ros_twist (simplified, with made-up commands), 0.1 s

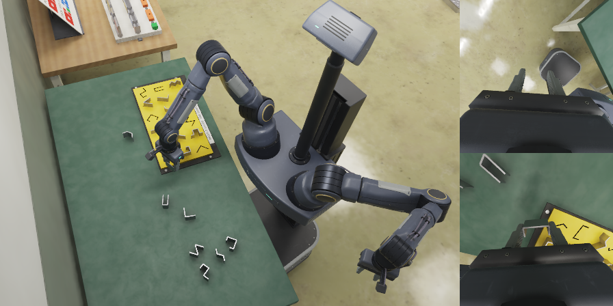R 419 -273 88, 0 0 -100, 20 -98 0, 52. L 152 500 197, 0 0 -100, 48 -88 0, 45. Base. Camera 789 483 1457, -36 -41 -84, -80 60 6

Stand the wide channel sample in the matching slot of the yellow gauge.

right_twist: {linear: {x: -0.025, y: -0.099, z: -0.003}, angular: {x: 0.01, y: 0.00, z: 0.76}}
right_gripper: {position: 0.042}
left_twist: {linear: {x: 0.000, y: 0.000, z: 0.000}, angular: {x: 0.00, y: 0.00, z: 0.00}}
left_gripper: {position: 0.045}
cmd_vel: {linear: {x: 0.000, y: 0.000}, angular: {z: 0.00}}
